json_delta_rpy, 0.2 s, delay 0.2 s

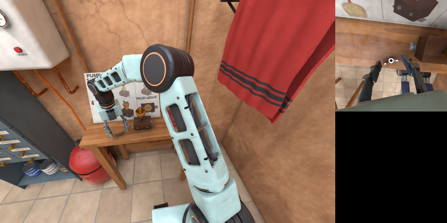R 469 335 36, -1 0 -100, 37 -93 0, 70. Base. Camera 4 124 557, 75 -10 -66, -13 -99 0

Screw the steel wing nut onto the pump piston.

{}
